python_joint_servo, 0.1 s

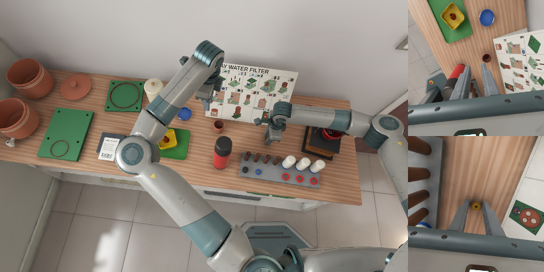R joints 78 5 -96 79 80 -81 -10, 607 70 712, 0 -1 -100, 100 -8 0, 33. L joints 100 50 -83 91 97 -104 -67, 632 356 1000, 0 0 -100, 94 -33 0, 25. Torso joints 607. Base. Camera 140 375 1827, 40 0 -92, -1 -100 0
right.servo_j([1.370, 0.084, -1.680, 1.379, 1.395, -1.414, -0.171])
right.gripper.move(0.033)
left.servo_j([1.744, 0.879, -1.457, 1.593, 1.687, -1.813, -1.178])
left.gripper.move(0.025)
torso.move(0.607)
base.move(0.000, 0.000, 0.000)

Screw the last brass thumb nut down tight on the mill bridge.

right.servo_j([1.369, 0.092, -1.680, 1.393, 1.387, -1.406, -0.164])
right.gripper.move(0.000)
